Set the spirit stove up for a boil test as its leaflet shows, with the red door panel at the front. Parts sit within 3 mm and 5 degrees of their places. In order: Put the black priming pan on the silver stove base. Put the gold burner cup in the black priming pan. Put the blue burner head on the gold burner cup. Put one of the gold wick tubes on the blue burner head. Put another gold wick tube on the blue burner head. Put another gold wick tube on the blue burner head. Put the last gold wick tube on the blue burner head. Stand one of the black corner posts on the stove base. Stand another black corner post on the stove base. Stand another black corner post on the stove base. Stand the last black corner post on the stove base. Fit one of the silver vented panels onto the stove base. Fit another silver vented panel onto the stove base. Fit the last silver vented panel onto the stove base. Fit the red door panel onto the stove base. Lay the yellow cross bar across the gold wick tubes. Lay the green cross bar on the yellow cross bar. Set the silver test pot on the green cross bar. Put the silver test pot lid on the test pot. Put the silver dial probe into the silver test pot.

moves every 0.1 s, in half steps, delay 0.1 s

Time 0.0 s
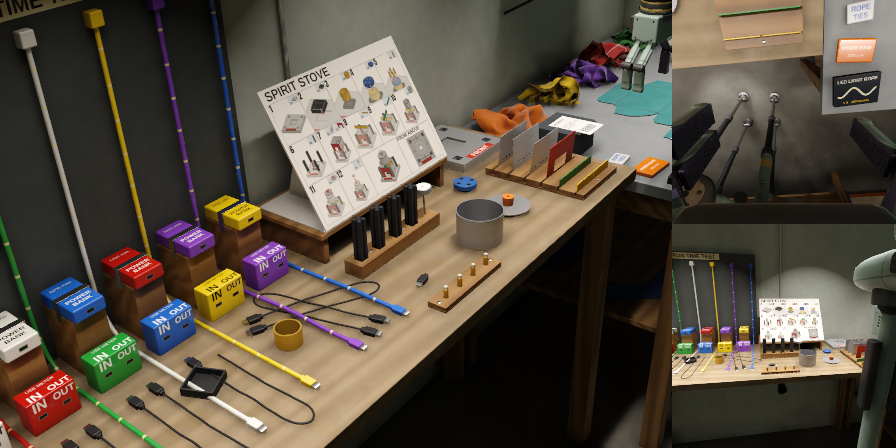C529 R655647646500600500573500569120e728628616

hold
B500501500
B501505501
B502511502
B503517503
B503521504
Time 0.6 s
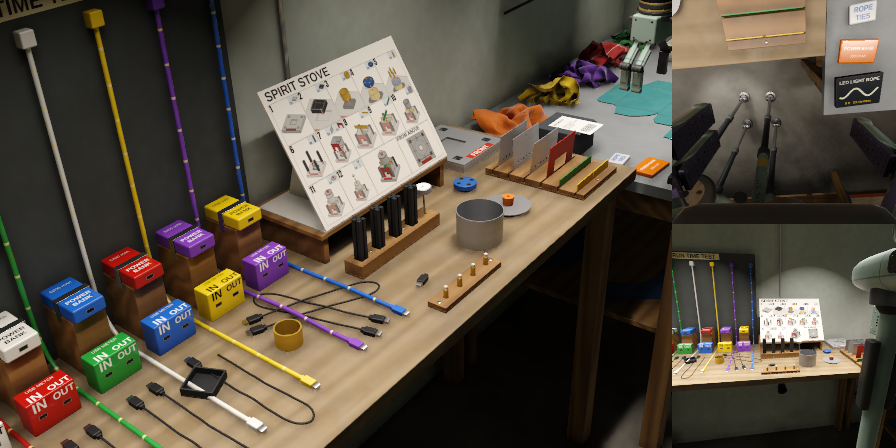C529 R653647645500600500572500569120e726628615

B504526506
B504530506
B505534507
B506537507
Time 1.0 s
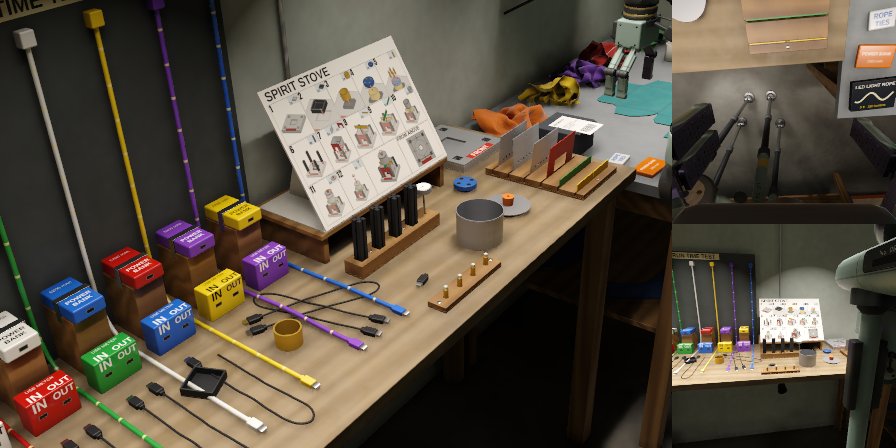C529 R642647638500600500571500570120e716628609

B506539508
B506541508
B506542509
B507544509
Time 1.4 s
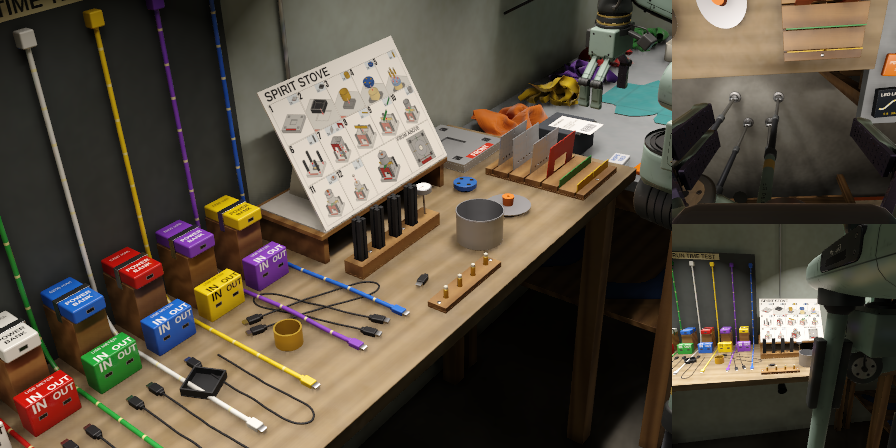C529 R628647629500600500570500572120e701628600

B507544509
B507543508
B506541508
B505538508
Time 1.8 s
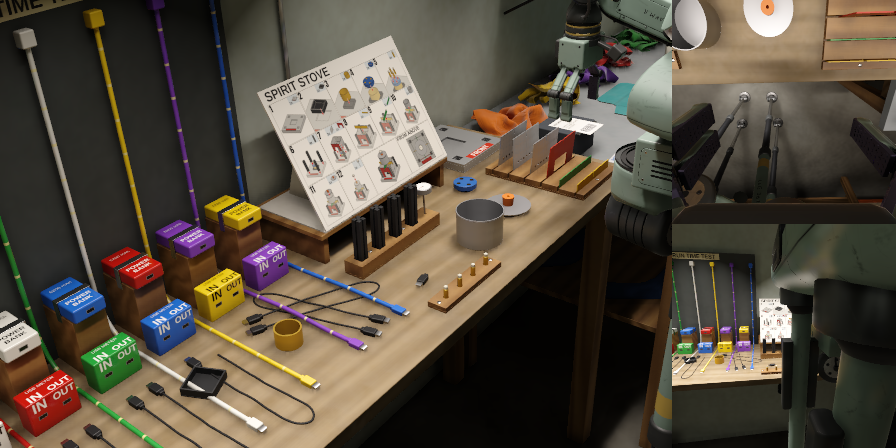C529 R608647614500600500568500574120e683628589

B505535507
B505533506
B505528506
B504524505
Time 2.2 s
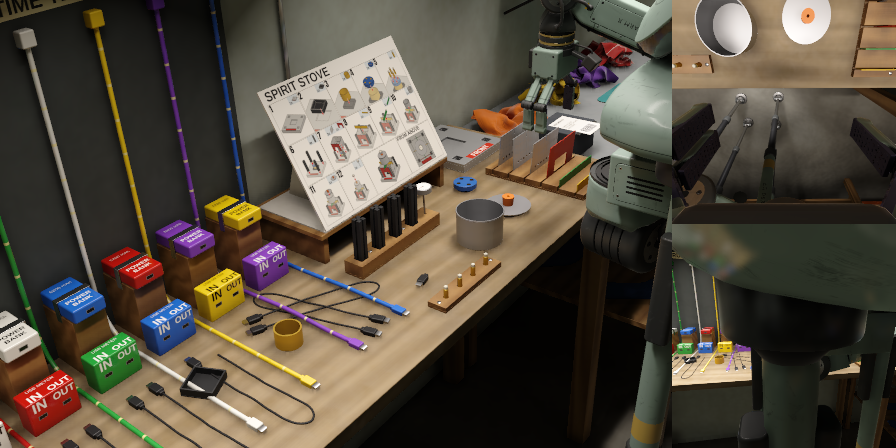C529 R593646603500600500566500575120e669628580

B503519504
B502514503
B501509502
hold
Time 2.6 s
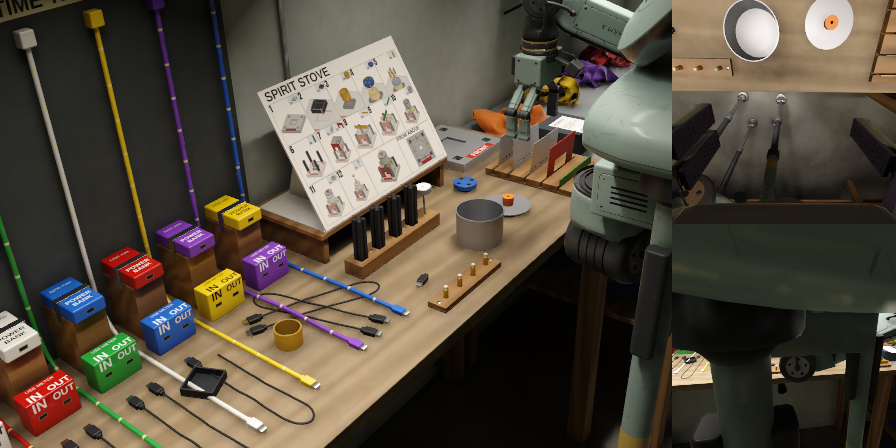C529 R585646597500600500565500576120e661628574

hold
hold
R484506488
R462510474500498500462
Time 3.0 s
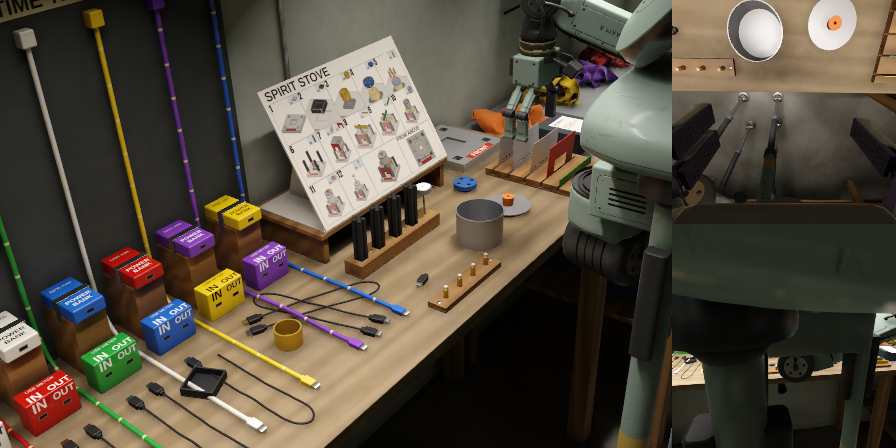C529 R585647596500600500565500576120e661628574

R437518457500496500500
R420524447500496500500e451488538
R409528438500496500500e432498557
R401528432500494500500e416498564
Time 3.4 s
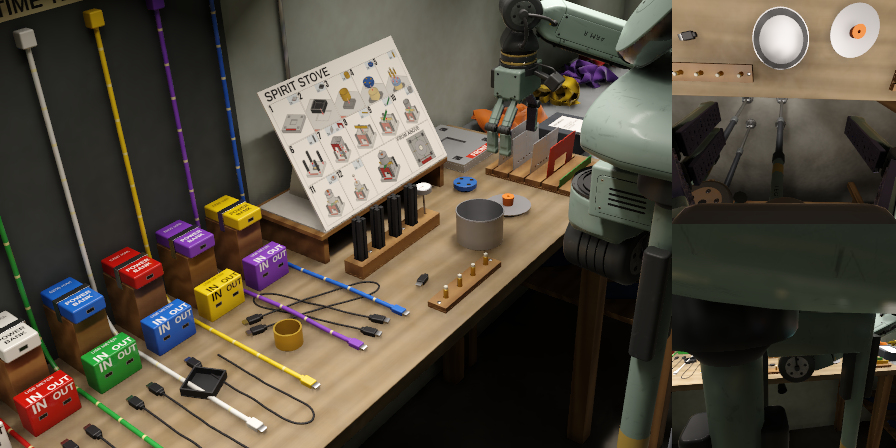C529 R573650588500600500564500577108e654626578

R399528431499494502500e411488555
R399530431499494502500e400492552
R399530431499494502500e390496550
R399530434499492502500e389486534
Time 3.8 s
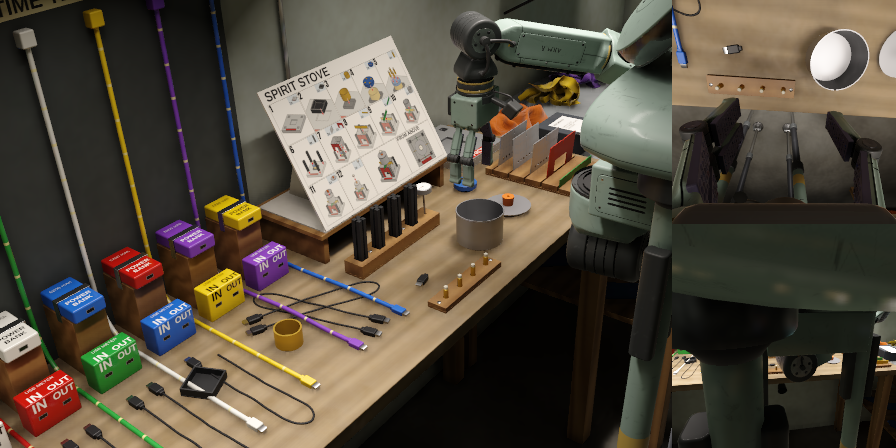C529 R554655576501600500561499579082e634624591

R398530433499492502500e384484525
R397530434500492503500e372498524
R397530437500492503500e367512520
R395532436499492502500e359522514
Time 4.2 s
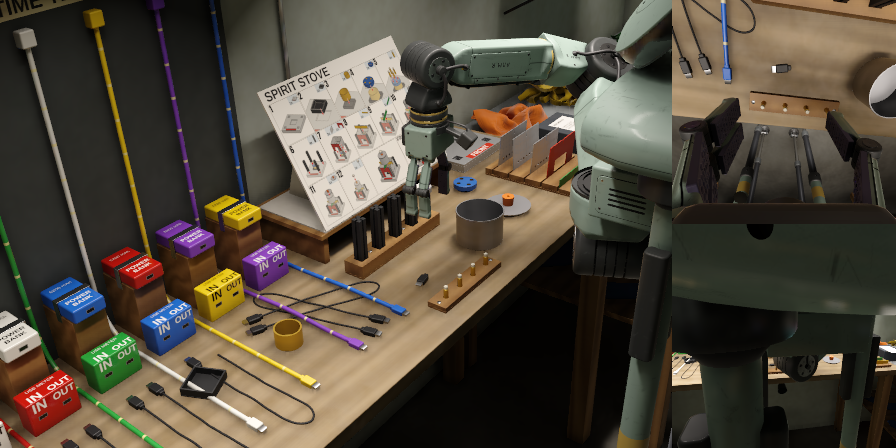C529 R532662562501600500557499582082e609621597

R397532434499492502500e368516498
R395530436500490503500e370522490
R395530436500490503500e369532481
R395532436499490502500
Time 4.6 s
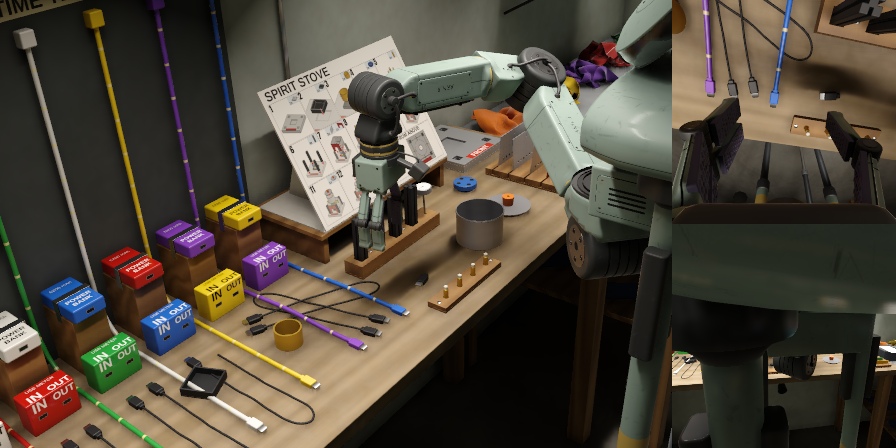C529 R508669547501600501550499586082e579625598

R397534437499490502500
R395534436500490503500
R397534434500490503500
R397534434499490504500
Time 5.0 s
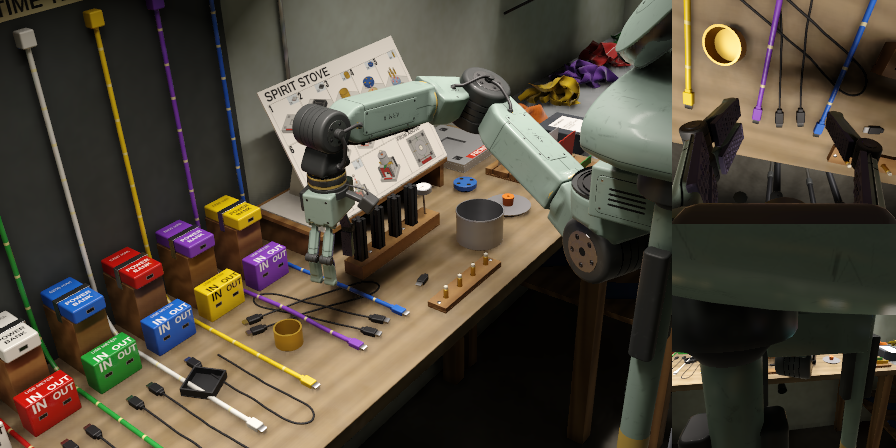C529 R486676533501600500544499590082e554629589

R397534434499490504500
R400532437500490503500
R398534433499490502500
R399534434499490502500
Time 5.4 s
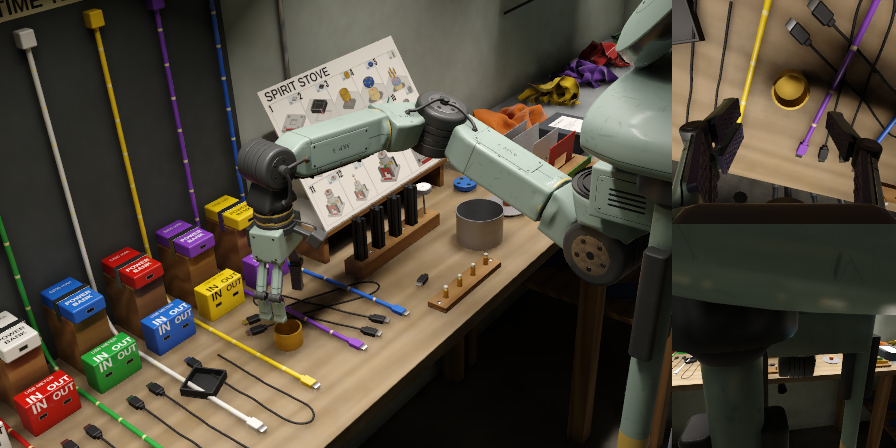C529 R467682521501600500538500592082e534634574

R398536433500490503500
R402536434500490503500e439520391
R415530443500490503500e453514397
R429524454500492503500e464520408
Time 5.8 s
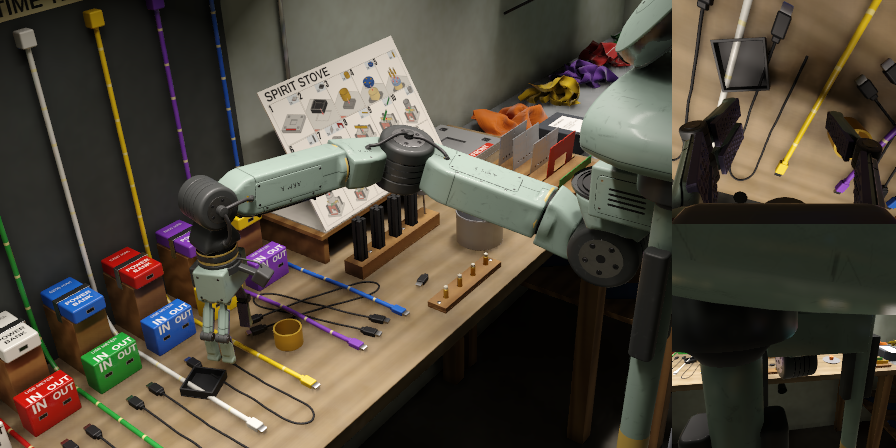C529 R443691505502600500531500595082e518640553

R452522471
R472520487500498503500
R490512497
R497504500
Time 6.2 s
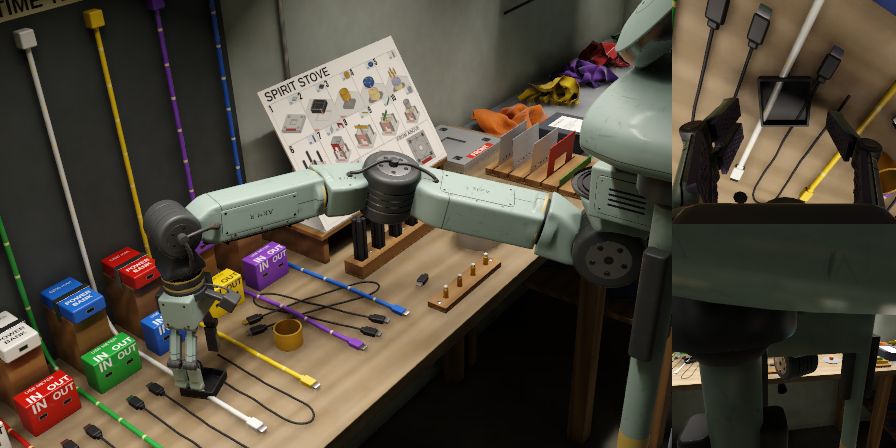C529 R433695498501600500527500596082e513644538

hold
hold
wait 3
R498500499
hold
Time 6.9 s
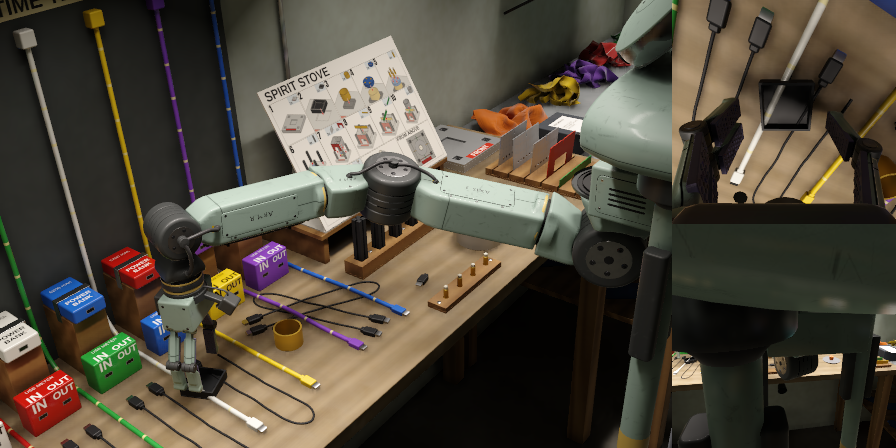C529 R432696498500600500527500596082e513644538

hold
hold
R499512502
R499524504
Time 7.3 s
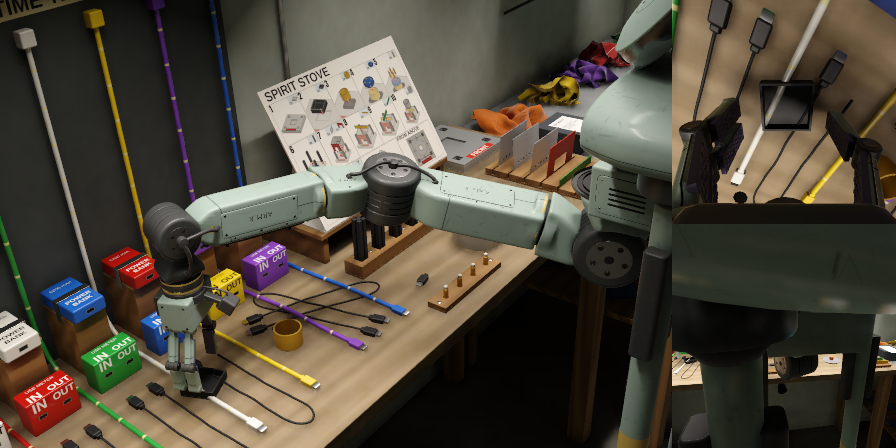C529 R432696497500600500527500596082e512644538

R498528506
R499522504500500500468
R500514503
R499510502
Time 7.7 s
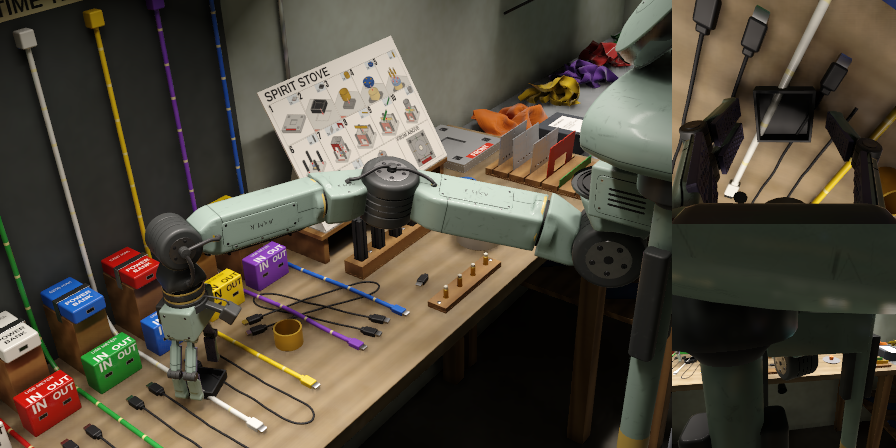C529 R432701498500600500527500596080e512646539

hold
hold
hold
hold
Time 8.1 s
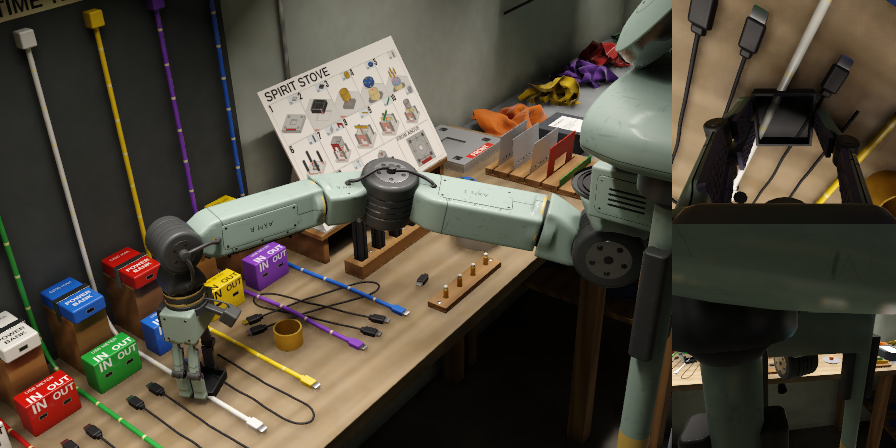C529 R432702499500600500527500596057e512647539

hold
hold
R503482500500506500490
R506466499500516500500
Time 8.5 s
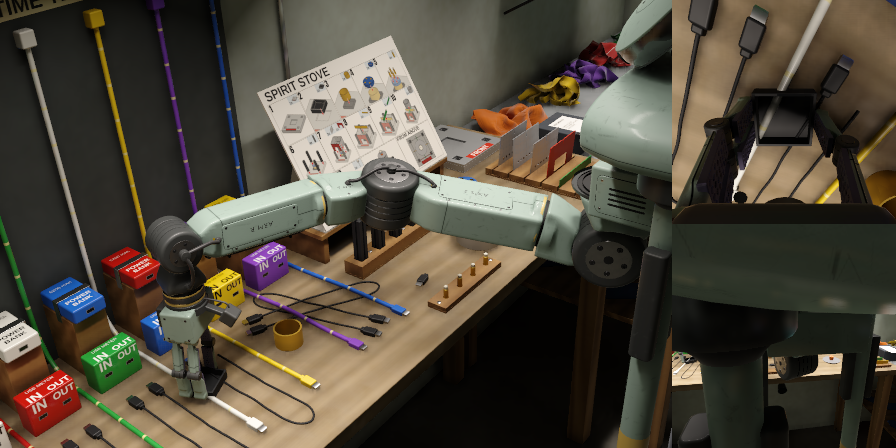C529 R432702499500600500527500596057e512647539

R512458501500538500500
R518458503500560500500
R522458504500574500500
R522460504500580500500
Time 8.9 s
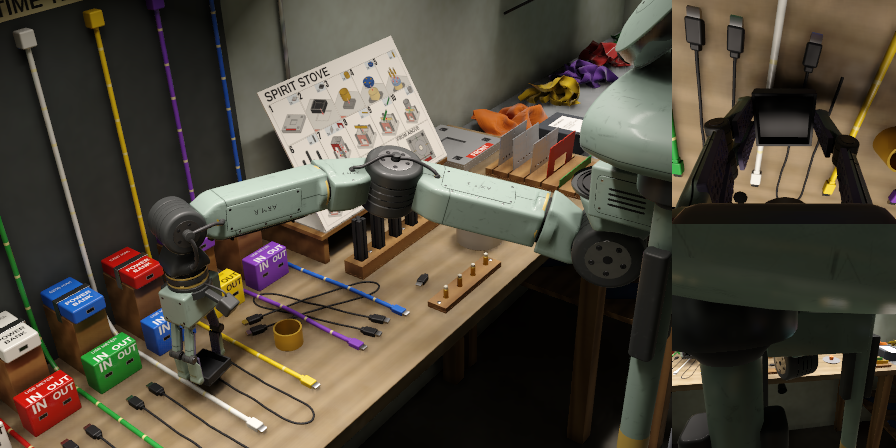C529 R435693499500600500557500582057e514642541

R522466504500582500500
R522470504498582499500
R522474504498584499500
R520478503498582499500
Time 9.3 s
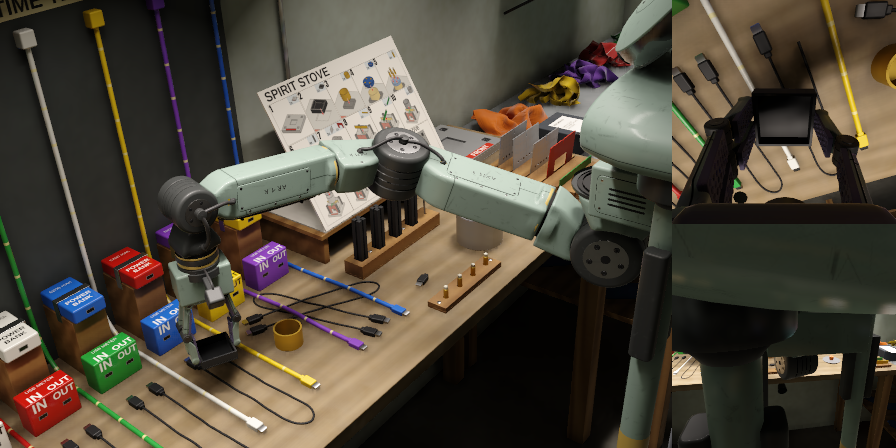C529 R439686500499600500591500542057e517636545

R520484503500584500500
R519486502500584500500
R518488503500582500500
R519492502498580499500
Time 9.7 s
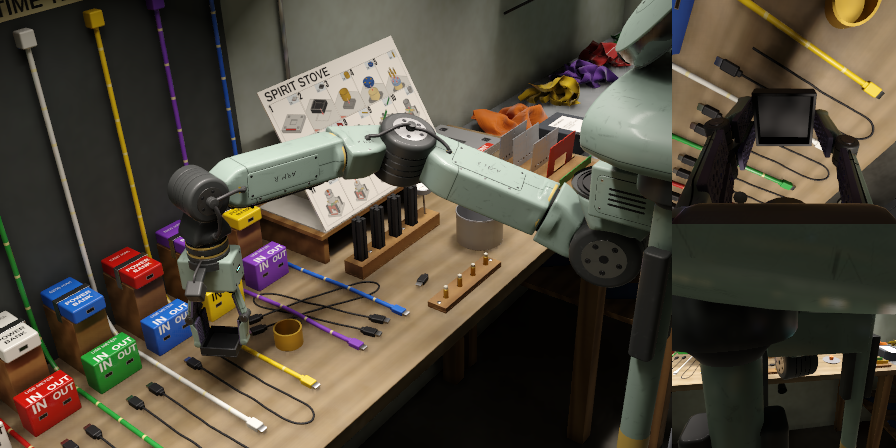C529 R443683500499600500598501483057e519632548

R517494500498568499500e506498515
R512494501498550499500
R506498502501526498500
R503498500500510500500
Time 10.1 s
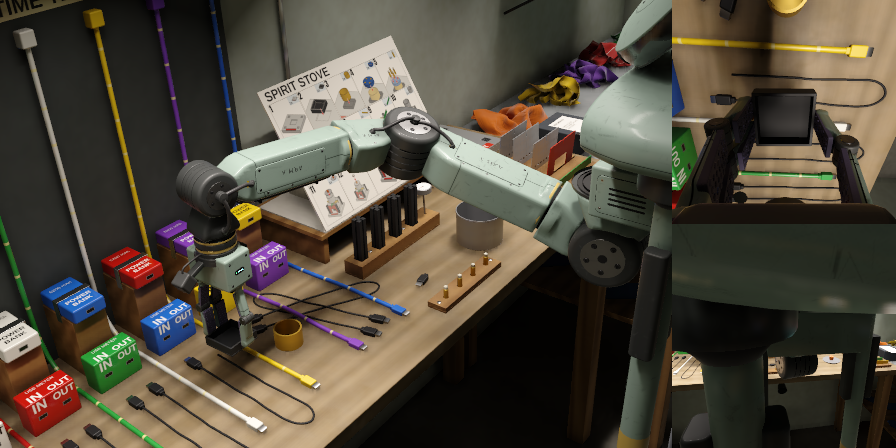C529 R447681500500600499577500436057e521630551

R501500498500502500500
hold
hold
B500497500
B500490500
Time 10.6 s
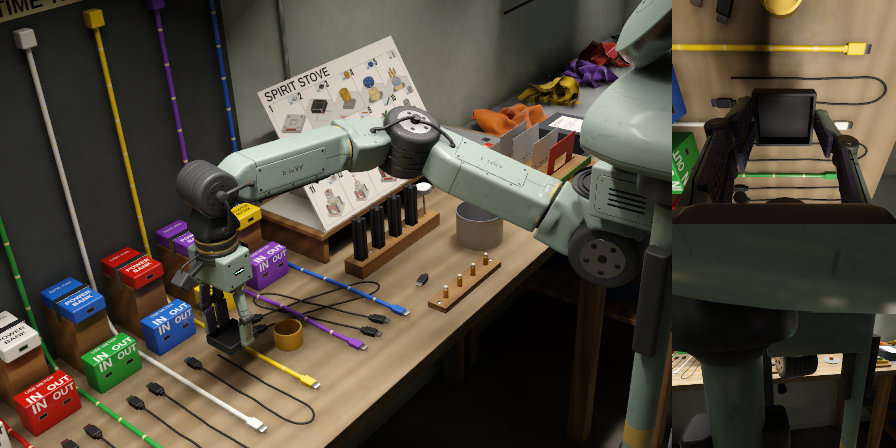C529 R447681500500600500576500435057e521630551

B501482500
B501475500
B501469500
B501465500
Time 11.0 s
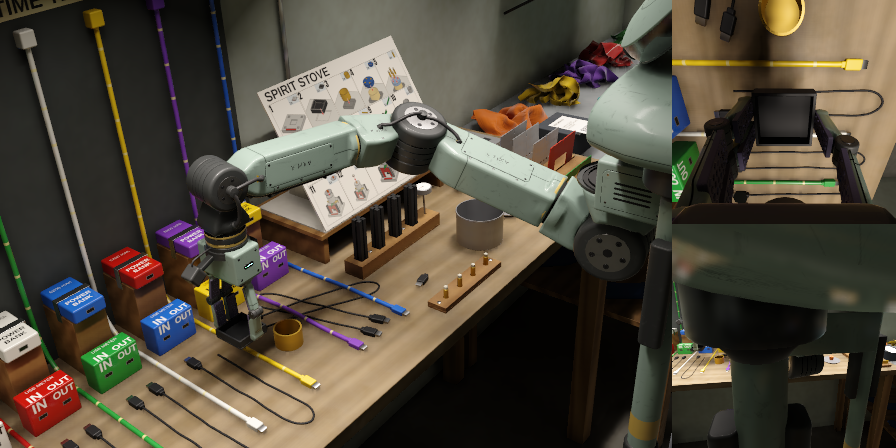C529 R450681504500600500576500435057e526630556

B501462500
B501460500
B501460500
B501462500
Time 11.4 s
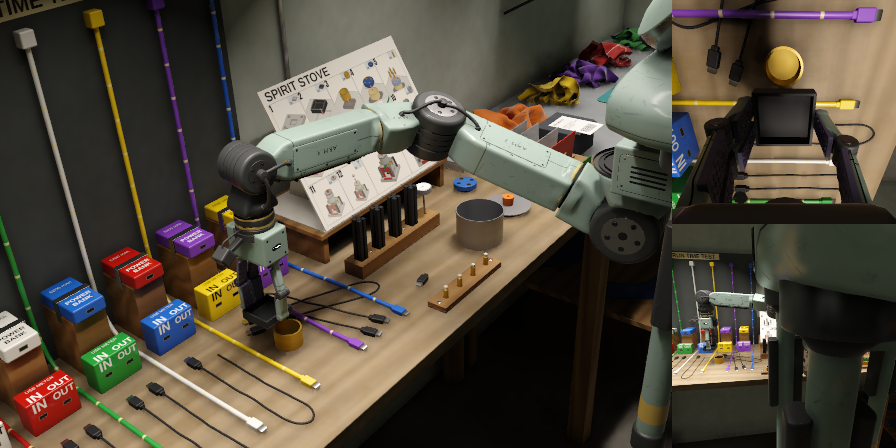C529 R461681518500600500576500435057e536630568

B501464500
B501469500
B501475500
B501481500
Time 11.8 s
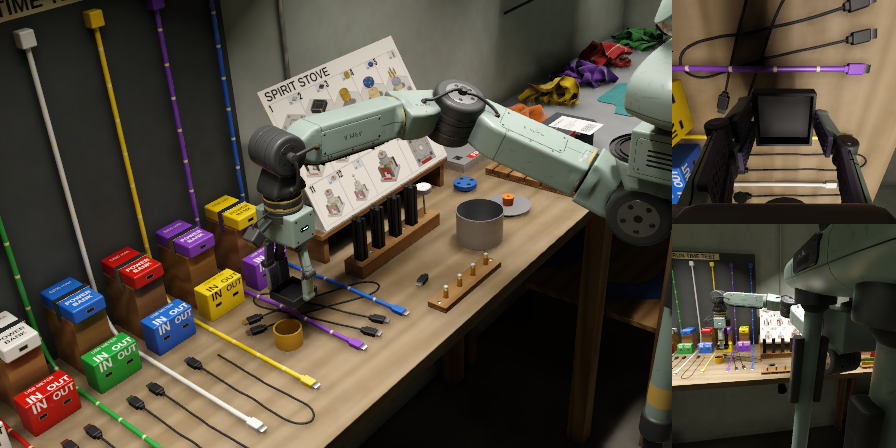C529 R471681530500600500576500435057e545630580

B500488500
hold
hold
hold
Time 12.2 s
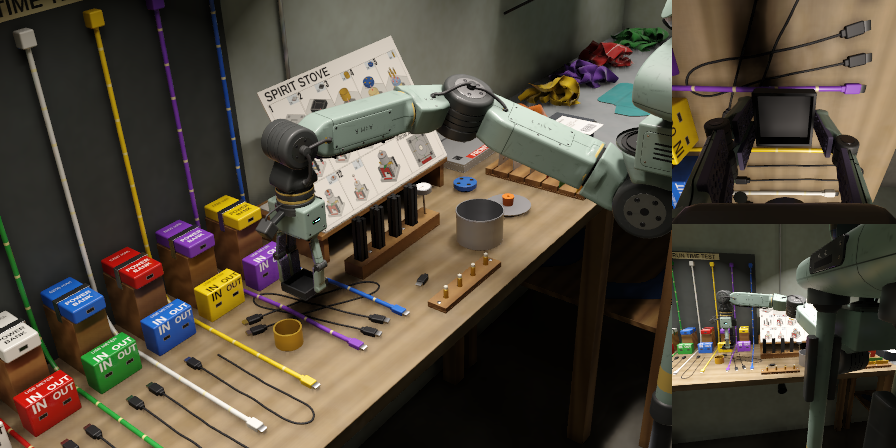C529 R474681535500600500576500435057e549630585

hold
hold
hold
hold
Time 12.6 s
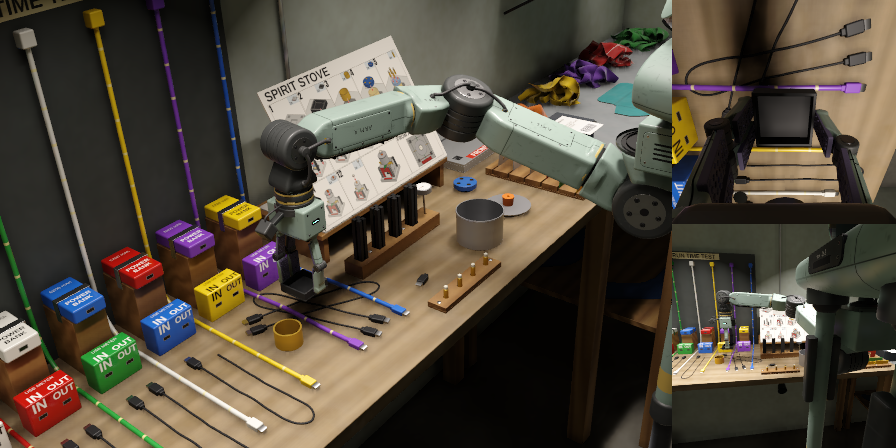C529 R474681534500600500576500435057e549630584

R512488517
R525476536
R543460560e533492563
R553452575e545492574
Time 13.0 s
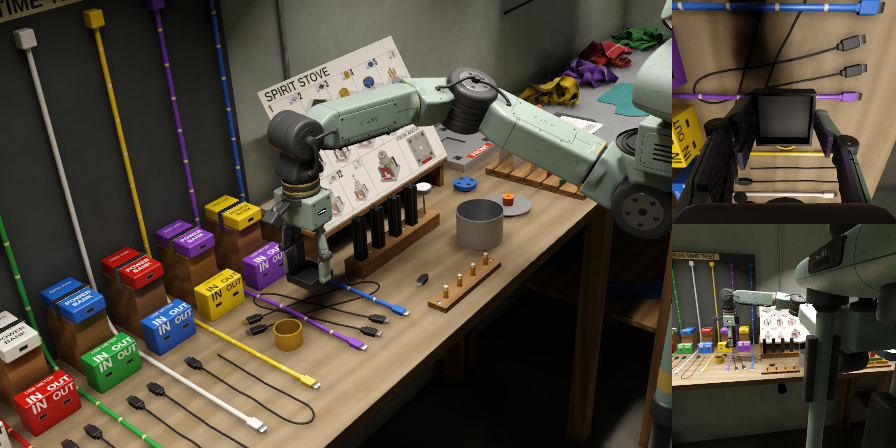C529 R478678539499600500576500435057e552628588

R562450590
R570448596
R573450595
R572454597
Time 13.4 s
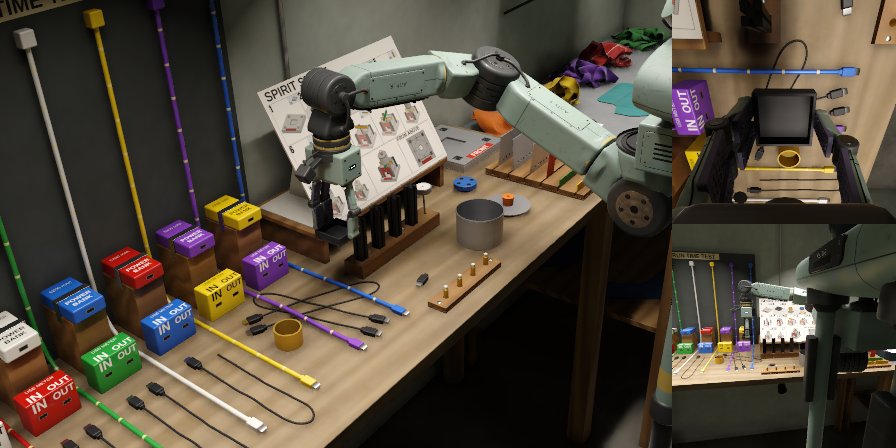C529 R492667558499600500576501435057e565624605

R576458602
R578462602
R580468600
R580472600
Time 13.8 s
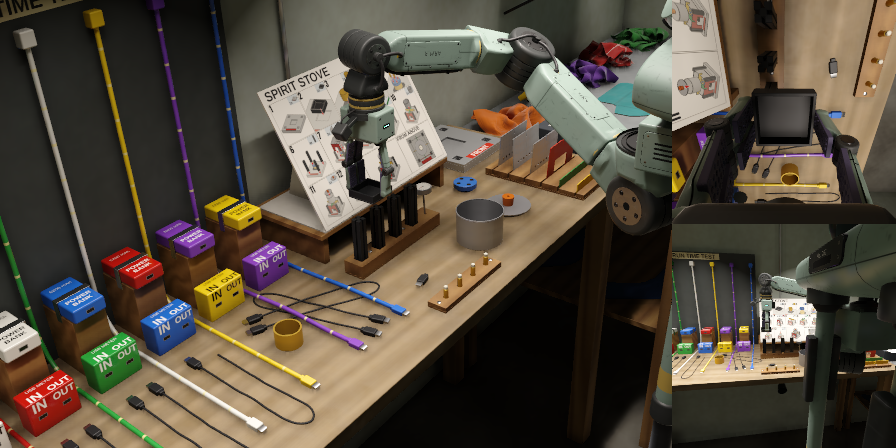C529 R508658579499600500576501435057e583620619

R583478603
R582482604
R582486604
R580490603
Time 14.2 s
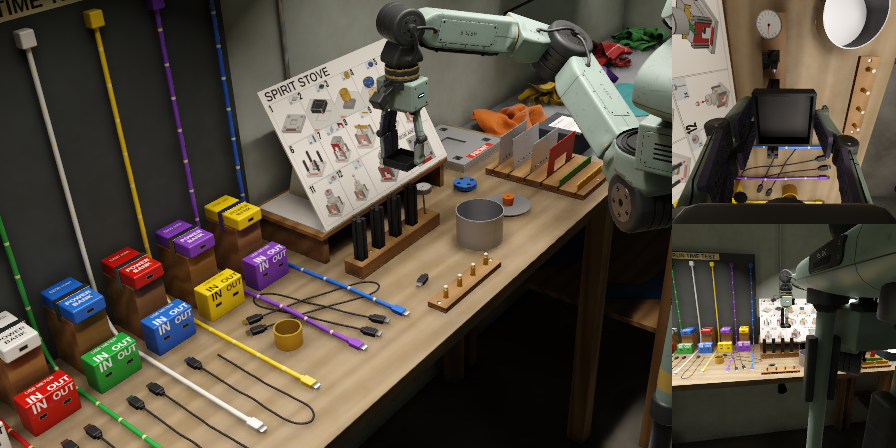C529 R525654600499600500576500435057e604621629

R580496606e594508518
R578500609e590510513
R574502608
R571506611
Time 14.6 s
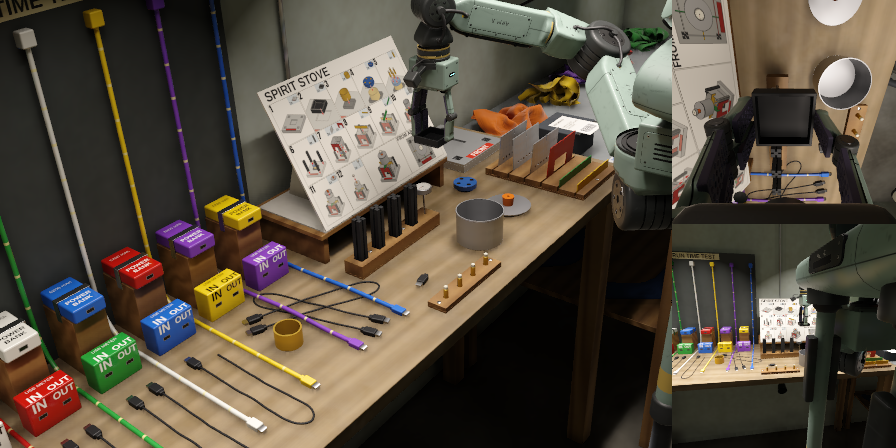C529 R540653619499600499576500435057e624624633

R567510611
R564514614e557514501
R555518617e544510498
R547522621e532500494
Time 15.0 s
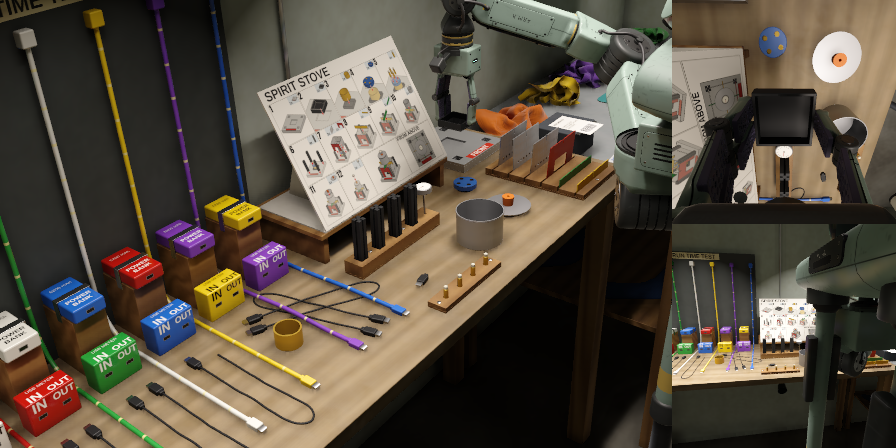C529 R556656646500600499576500435057e638630635

R537526621e516496495
R527528623e495504504
R514532624e474516511
R503540622
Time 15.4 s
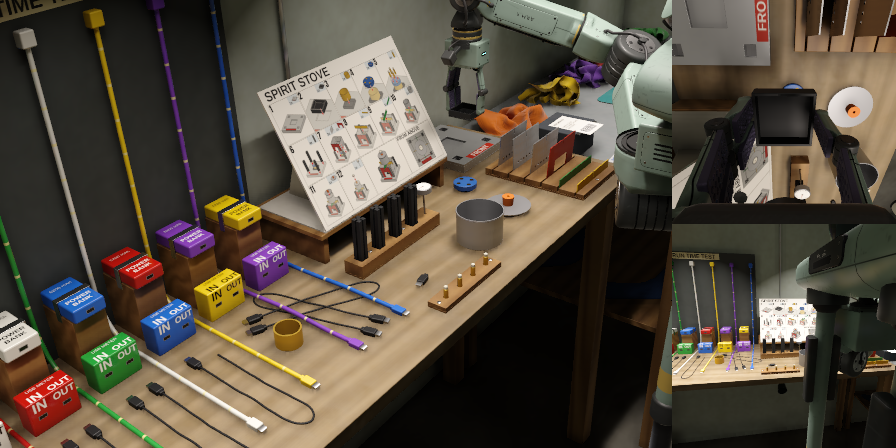C529 R564661672500600499576499435057e641630635

R493548622
R485556619
R478568612
R474578598
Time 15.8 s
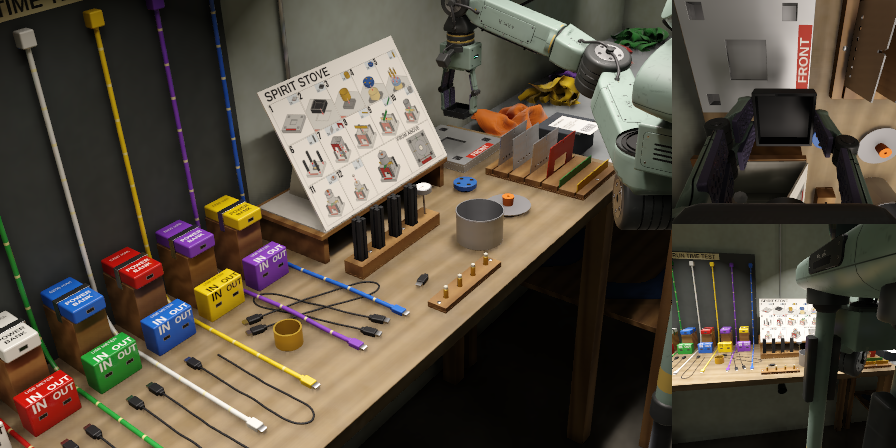C529 R563672697500600498576499435057e628636638

R475584574
R480586550
R488568526
R493550510
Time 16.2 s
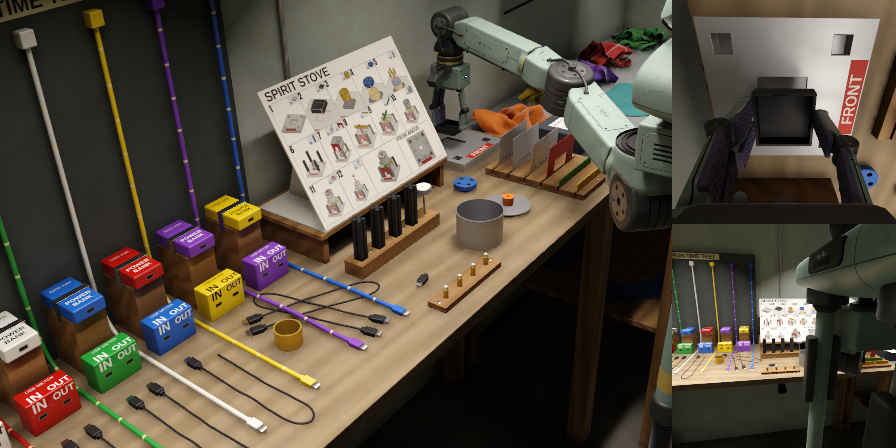C529 R560689711500600499576499435057e611645639

R494524501
hold
hold
R500502497
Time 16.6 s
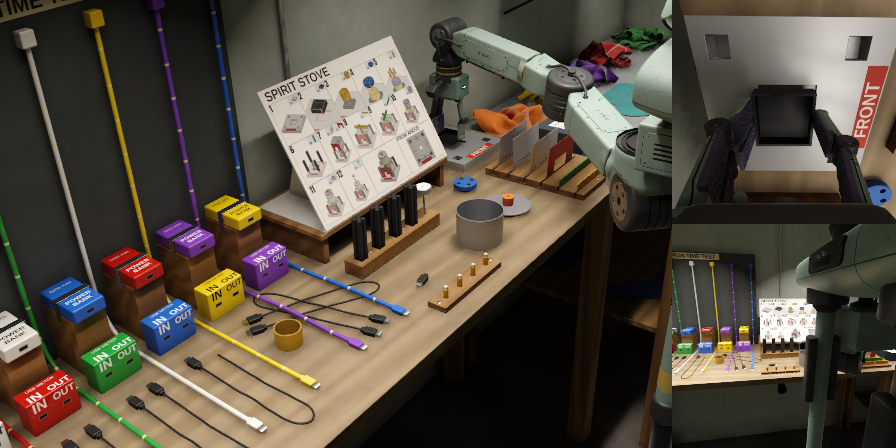C529 R559694712500600500576500435057e612648640

R501506496
R502506497
R502506497
R501512498
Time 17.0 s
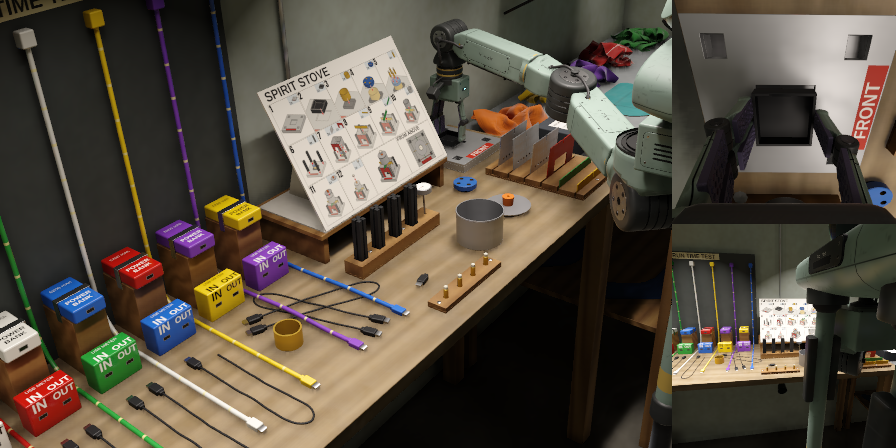C529 R560695711500600500576500435057e613648641

R500518500
R500514500
hold
hold
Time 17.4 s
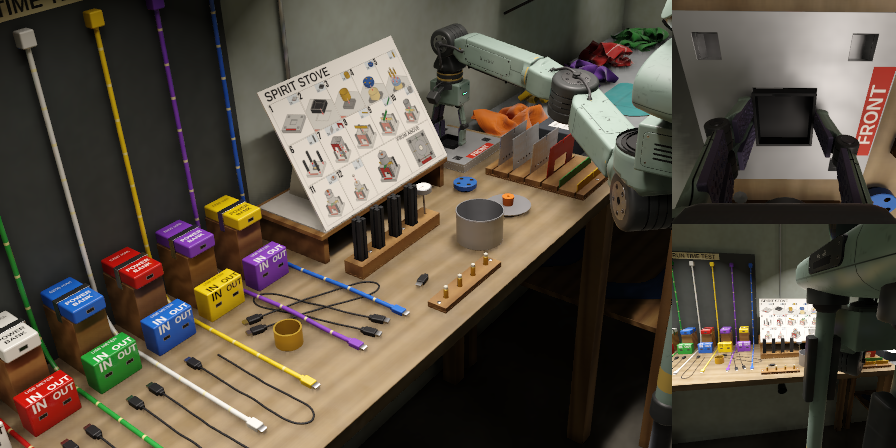C529 R560697711500600500576500435057e615650641

R500500500500500500515
hold
hold
hold
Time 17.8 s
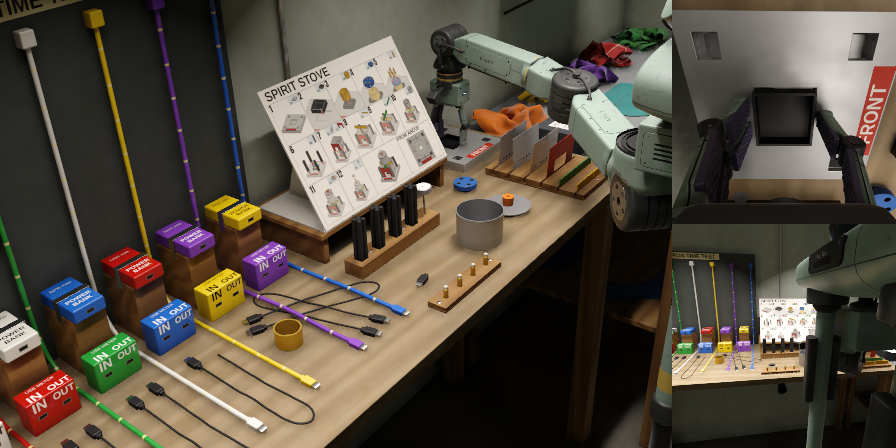C529 R560697711500600500576500435069e615650641

R500496500
R501478498
R503452492
R511426476
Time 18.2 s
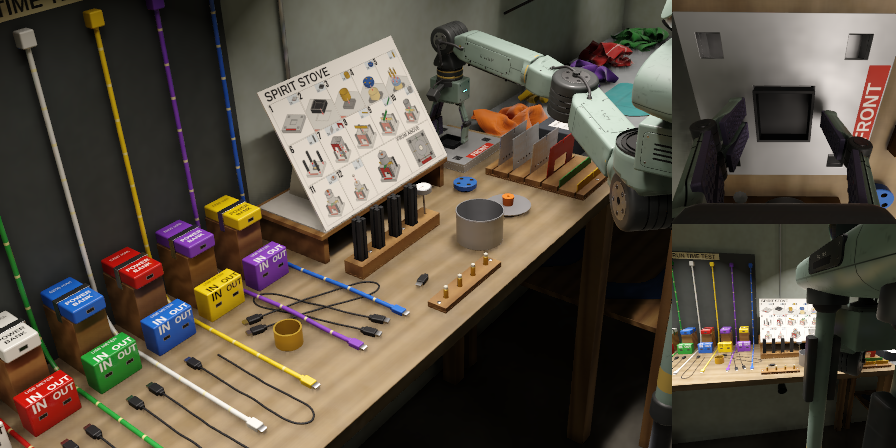C529 R560694711500600500576500435072e615649641

R522412454500500500503
R531416426500498500503
R535430404500496500503
R532446389497496500500
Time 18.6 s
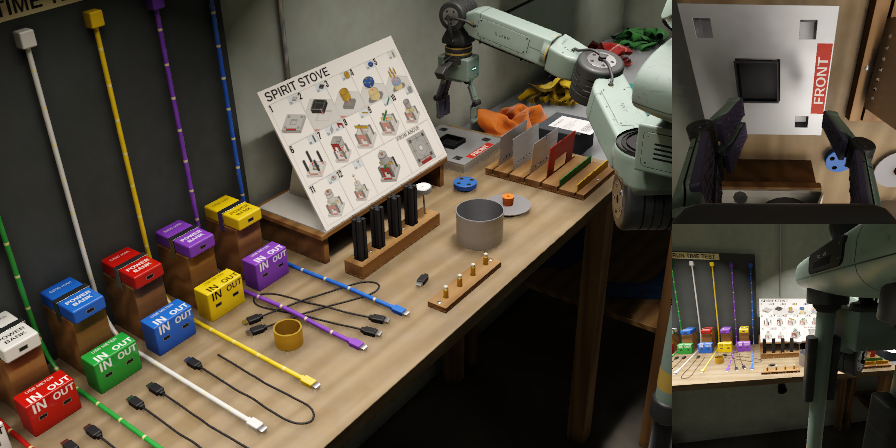C529 R564677699500600501576501435075e626640640

R523458380497494500500
R511468373497494500500
R500472370497492500500
R482478374496492499500
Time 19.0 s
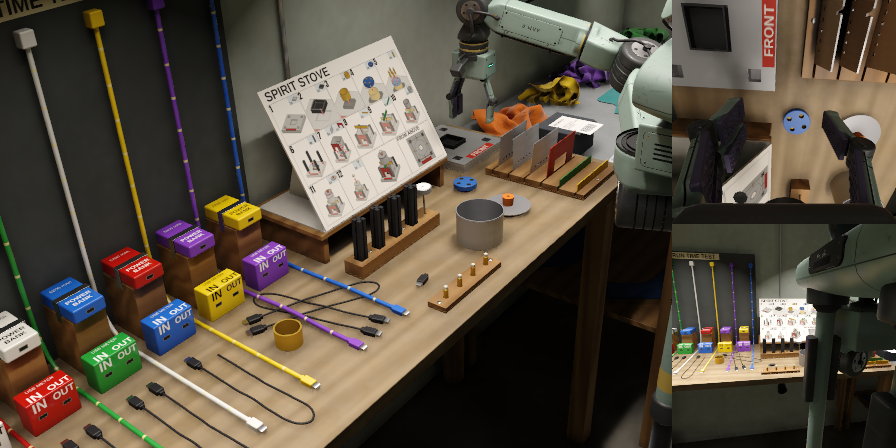C529 R568668673499600501579501439075e645635636

R467482375496490499500
R450486380497490498500
R440488384498490499500
R429490389497488500500
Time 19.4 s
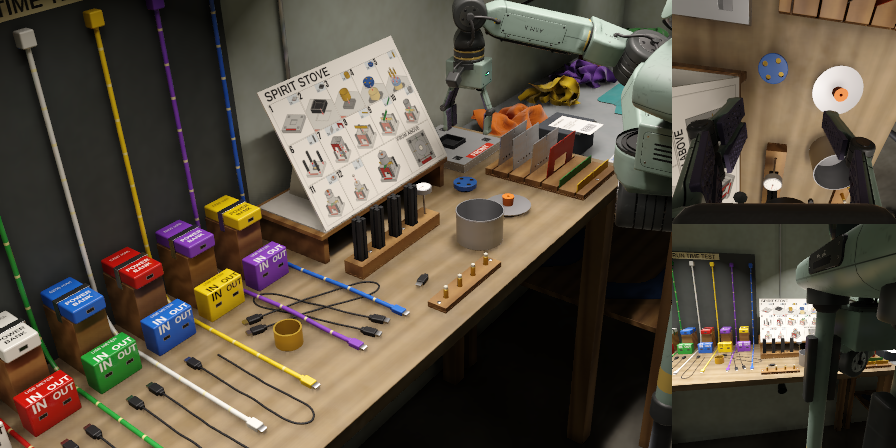C529 R560665647501600501583500444075e647631634

R421492393497488500500
R417496395497488500500
R416498399499490502500
R414500402499490502500
